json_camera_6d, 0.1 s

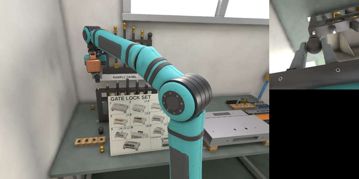R -216 -74 795, -2 90 43, 99 -4 14, 32. Base. Camera 615, 3 -90 -44
{"arm": {"position": [-0.216, -0.074, 0.795], "rotation": [-0.146, -0.426, 0.893, 0.989, -0.042, 0.142], "gripper": 0.032}, "base": [0.000, 0.000, 0.000]}

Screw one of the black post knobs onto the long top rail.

{"arm": {"position": [-0.217, -0.065, 0.799], "rotation": [-0.146, -0.428, 0.892, 0.989, -0.050, 0.138], "gripper": 0.022}, "base": [0.000, 0.000, 0.000]}
